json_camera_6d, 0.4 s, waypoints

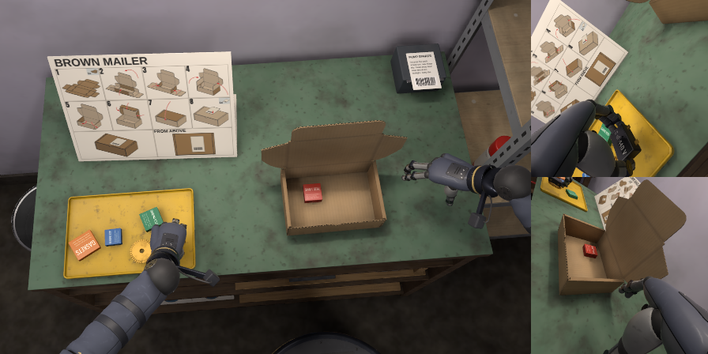R 385 26 1216, -8 31 95, -82 -56 12, 96, tips 15 -12 123, 24 105 124, 7 106 125, -10 40 66, -21 39 60. L -217 166 1225, -21 33 92, -13 92 -36, 44, tips 15 -17 124, 23 -77 125, 7 -75 125, -10 -41 57, -22 -41 51. Base. Camera 1266, 0 -36 -93
{"right": {"position": [0.385, 0.026, 1.216], "rotation": [-0.565, 0.770, -0.298, -0.822, -0.558, 0.118], "gripper": 0.096, "thumb": [0.015, -0.012, 0.123], "index": [0.024, 0.105, 0.124], "middle": [0.007, 0.106, 0.125], "ring": [-0.010, 0.040, 0.066], "little": [-0.021, 0.039, 0.060]}, "left": {"position": [-0.217, 0.166, 1.225], "rotation": [0.969, 0.196, 0.152, -0.130, 0.924, -0.359], "gripper": 0.044, "thumb": [0.015, -0.017, 0.124], "index": [0.023, -0.077, 0.125], "middle": [0.007, -0.075, 0.125], "ring": [-0.010, -0.041, 0.057], "little": [-0.022, -0.041, 0.051]}, "base": [0.000, 0.000, 0.000]}

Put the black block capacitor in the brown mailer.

{"right": {"position": [0.385, 0.026, 1.217], "rotation": [-0.565, 0.770, -0.297, -0.822, -0.558, 0.118], "gripper": 0.096, "thumb": [0.015, -0.012, 0.123], "index": [0.024, 0.106, 0.124], "middle": [0.007, 0.107, 0.125], "ring": [-0.010, 0.040, 0.066], "little": [-0.021, 0.039, 0.060]}, "left": {"position": [-0.201, 0.151, 1.208], "rotation": [0.958, 0.258, 0.128, -0.199, 0.913, -0.355], "gripper": 0.029, "thumb": [0.016, -0.032, 0.122], "index": [0.023, -0.071, 0.124], "middle": [0.006, -0.067, 0.123], "ring": [-0.010, -0.042, 0.056], "little": [-0.021, -0.042, 0.051]}, "base": [0.000, 0.000, 0.000]}
